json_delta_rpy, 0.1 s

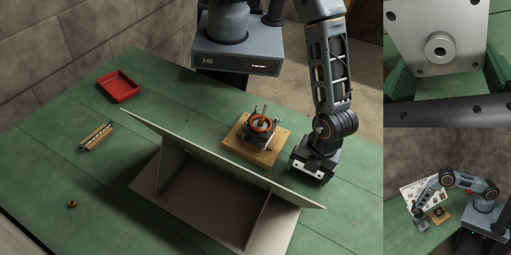R 499 274 823, 0 0 -100, 41 91 0, 83. Base. Camera 967 16 1465, -66 -10 -74, -16 99 1

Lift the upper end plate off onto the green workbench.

{"arm": {"grip": 0.74}}
